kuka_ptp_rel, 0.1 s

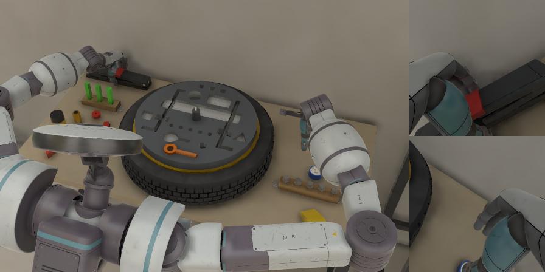R joints 147 76 -105 107 75 -63 37, 758 -458 175, -1 -1 -100, 100 -3 -1, 65, tips 21 15 153, 30 101 155, 6 100 154. L joints 121 49 -92 69 62 -36 35, 1031 409 38, 24 0 -97, -97 1 -24, 68, tips 21 -14 153, 30 -102 155, 6 -102 155. Torso joints 261. Base. Camera -501 -511 1359, 68 23 -70, 32 -95 0

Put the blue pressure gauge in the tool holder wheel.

R: PTP_REL {A1 -1.35, A2 0.72, A3 -0.22, A4 -1.54, A5 1.97, A6 2.46, A7 -5.14}
R: GRIP(65.2)
L: PTP_REL {A1 -0.14, A2 -0.08, A3 -0.03, A4 -0.17, A5 0.05, A6 0.13, A7 -0.06}
L: GRIP(68.5)
SET_torso({t1 1.1})
